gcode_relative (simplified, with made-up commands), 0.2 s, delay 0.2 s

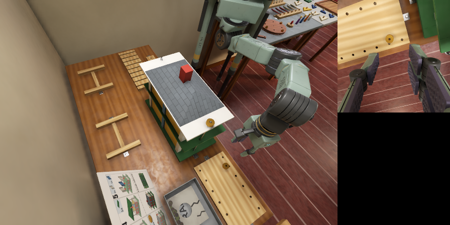R 847 80 247, 0 0 -100, -91 -41 0, 42. Base. Camera 1119 -164 771, -54 -7 -84, -23 97 7

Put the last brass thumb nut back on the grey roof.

G91 G1 X1.0 Y10.1 Z-39.4 A0.0 B0.0 C8.3 S41.8
